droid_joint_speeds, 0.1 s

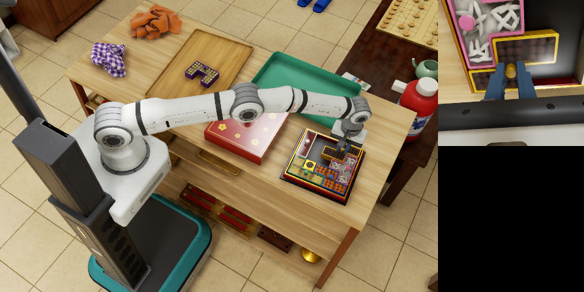R joints 53 78 32 0 70 123, 523 -605 53, 0 -1 -100, -8 100 -1, 15. Torso joints 546. Base. Camera -400 -681 1314, 46 31 -83, 52 -85 -2

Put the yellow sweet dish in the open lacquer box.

[0.00, 0.01, -0.03, 0.00, 0.01, 0.00, 1.00, 0.000, 0.000, 0.000, 0.00]
